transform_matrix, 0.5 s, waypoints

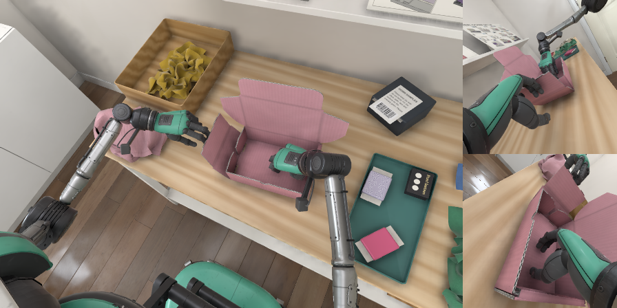R 556 -81 18, 15 1 -99, 6 100 2, 44, tips 14 16 124, 23 77 125, 6 74 125, -10 42 59, -22 41 53. L 518 178 90, 17 -47 -87, -27 82 -50, 46, tips 15 -16 124, 24 -77 126, 6 -77 125, -10 -40 66, -21 -39 60. Base. Camera 273 -211 776, 31 36 -88, 46 -87 -19
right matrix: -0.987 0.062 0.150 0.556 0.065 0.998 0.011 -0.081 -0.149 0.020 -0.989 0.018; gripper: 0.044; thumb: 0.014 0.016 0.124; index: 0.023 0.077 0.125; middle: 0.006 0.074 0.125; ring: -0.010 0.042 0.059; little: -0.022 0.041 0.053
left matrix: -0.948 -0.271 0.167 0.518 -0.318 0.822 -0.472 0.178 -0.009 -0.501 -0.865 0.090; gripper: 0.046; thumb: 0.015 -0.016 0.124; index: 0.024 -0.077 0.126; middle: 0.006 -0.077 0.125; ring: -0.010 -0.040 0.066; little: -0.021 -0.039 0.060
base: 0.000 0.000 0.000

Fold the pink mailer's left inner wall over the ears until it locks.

right matrix: -0.988 0.058 0.141 0.556 0.061 0.998 0.016 -0.082 -0.140 0.024 -0.990 0.004; gripper: 0.030; thumb: 0.015 0.020 0.124; index: 0.024 0.075 0.125; middle: 0.006 0.075 0.125; ring: -0.010 0.041 0.062; little: -0.021 0.040 0.056
left matrix: -0.984 -0.149 0.093 0.531 -0.175 0.847 -0.501 0.117 -0.004 -0.509 -0.860 0.102; gripper: 0.049; thumb: 0.015 -0.015 0.124; index: 0.024 -0.079 0.126; middle: 0.006 -0.079 0.125; little: -0.021 -0.038 0.060
